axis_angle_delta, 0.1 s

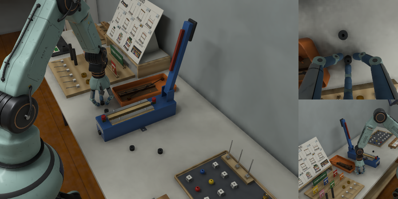R 339 256 18, 0 0 -100, -71 70 0, 29, tips 0 -23 147, 19 11 146, -19 11 147. Base. Camera 13 -769 863, 39 68 -62, 87 -49 0

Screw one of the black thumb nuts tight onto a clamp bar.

position: 0.0 0.0 -0.2; rotation: 0.32 -0.95 -0.06 0.1; gripper: 2.9; index: 0.0 0.0 0.0; middle: 0.0 0.0 0.0
